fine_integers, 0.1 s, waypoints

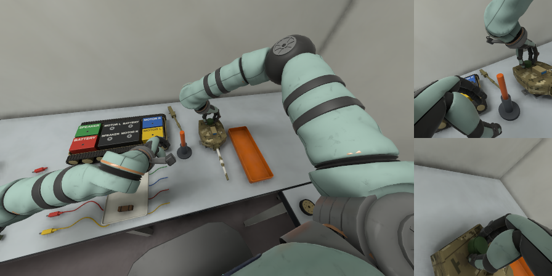R 566 -240 862, -1 0 -100, 13 -99 0, 25, tips 13 21 104, 19 60 105, 4 58 105. L 419 -26 926, 7 -45 -89, -100 -2 -7, 46, tips 12 -10 104, 18 -69 105, 3 -69 105. Base. Head -22 43. Camera 156 -31 1322, 55 -27 -79, -37 -93 6
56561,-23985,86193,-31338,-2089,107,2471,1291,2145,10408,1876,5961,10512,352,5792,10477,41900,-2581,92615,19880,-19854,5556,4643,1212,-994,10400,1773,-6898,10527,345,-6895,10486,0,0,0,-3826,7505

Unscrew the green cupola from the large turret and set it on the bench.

56743,-24038,86203,-31420,-354,42,1086,1384,3295,10148,1746,4955,10332,358,5242,10317,41986,-2609,92625,19877,-19862,5543,4622,1286,-938,10468,1768,-6903,10564,347,-6902,10532,34,-24,-1,-3794,7439
